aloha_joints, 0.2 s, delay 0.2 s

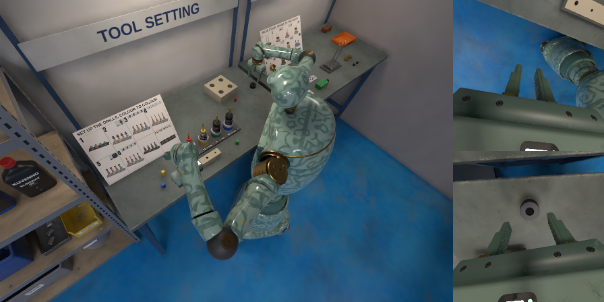R joints 103 99 -103 97 -121 98 -102, 333 -593 75, 0 1 -100, -94 35 1, 66. L joints 126 79 -97 126 155 -131 71, 354 354 243, 0 0 -100, -43 -90 0, 24. Torso joints 316. Base. Camera 133 690 1069, 14 -54 -83, -94 -34 7
[2.201, 1.381, -1.687, 2.194, 2.698, -2.287, 1.234, 0.21, 1.795, 1.728, -1.806, 1.686, -2.116, 1.715, -1.782, 0.60, 0.316, 0.000, 0.000, 0.000]

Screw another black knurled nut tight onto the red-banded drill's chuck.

[2.198, 1.381, -1.688, 2.195, 2.696, -2.285, 1.232, 0.21, 1.769, 1.722, -1.854, 1.678, -2.080, 1.602, -1.788, 0.60, 0.317, 0.000, 0.000, 0.000]
